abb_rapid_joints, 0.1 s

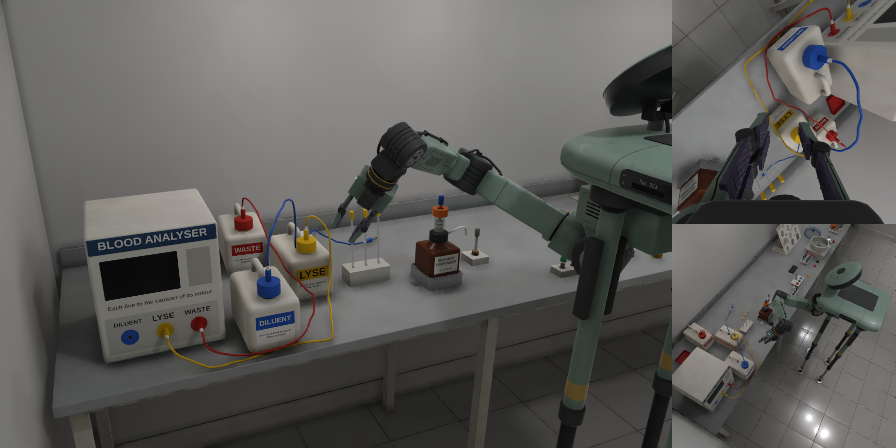R joints -30 111 -69 91 77 -111 -27, 431 544 1085, 48 28 -83, 47 72 51, 38. Torso joints 595. Base. Camera -679 1014 1565, 86 -35 -37, -37 -93 0
MoveAbsJ [-30.1,111.1,-68.6,90.7,76.5,-111.0,-26.9], vmax, fine, tool0;
g_MoveTo 37.5;
Set_torso [595.4];
Set_base [0.0,0.0,0.0];

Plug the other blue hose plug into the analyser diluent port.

MoveAbsJ [-21.2,112.9,-65.3,92.7,86.8,-111.0,-9.3], vmax, fine, tool0;
Set_base [0.1,0.1,0.0];
